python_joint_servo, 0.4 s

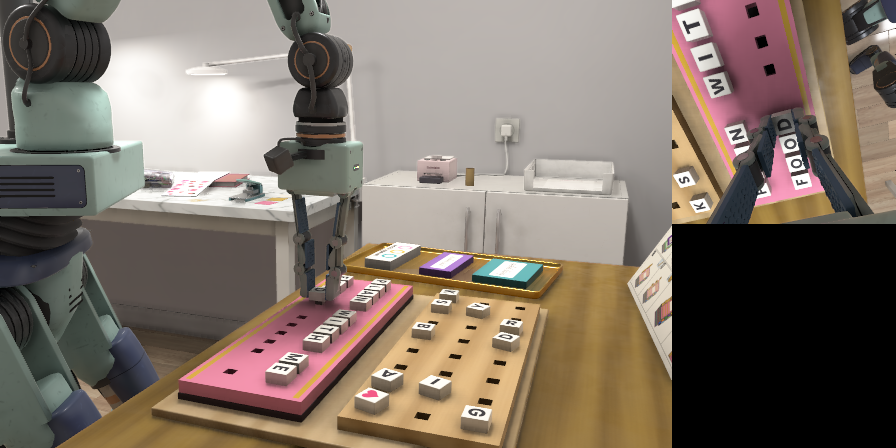R joints 23 33 1 123 -2 24 -87, 395 -144 59, -1 0 -100, -92 40 1, 22. Torso joints 390. Base. Camera 385 -993 307, 4 98 -20, 100 -4 0
arm.servo_j([0.396, 0.581, 0.022, 2.155, -0.027, 0.416, -1.514])
arm.gripper.move(0.022)
torso.move(0.390)
base.move(0.000, 0.000, 0.000)

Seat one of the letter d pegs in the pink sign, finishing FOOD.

arm.servo_j([0.391, 0.620, 0.018, 2.150, -0.032, 0.381, -1.508])
arm.gripper.move(0.014)
